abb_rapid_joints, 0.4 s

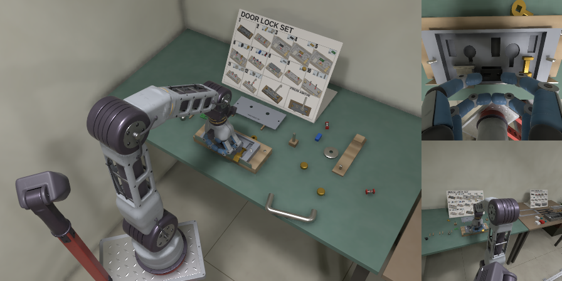R joints 47 -1 127 0 54 89, 561 -265 53, 0 0 -100, -73 -69 0, 29, tips 18 -22 132, 18 22 132, -18 6 127, -18 -8 127. Torso joints 186. Base. Camera -295 -185 1143, 64 -3 -77, -17 -98 -10
MoveAbsJ [47.4,-1.3,127.0,-0.2,54.3,89.2], vmax, fine, tool0;
g_MoveTo 28.8;
Set_thumb [18.4,-22.4,131.7];
Set_index [18.4,22.4,131.8];
Set_middle [-18.4,6.4,127.2];
Set_ring [-18.4,-8.5,127.4];
Set_torso [185.6];
Set_base [0.0,0.0,0.0];

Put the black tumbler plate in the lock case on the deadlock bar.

MoveAbsJ [47.1,-0.6,127.6,-0.7,53.3,90.3], vmax, fine, tool0;
g_MoveTo 14.3;
Set_thumb [18.4,-15.4,128.7];
Set_index [18.4,12.4,127.8];
Set_middle [-18.4,7.4,128.1];
Set_ring [-18.4,-9.5,127.4];
Set_base [-0.2,0.0,0.0];
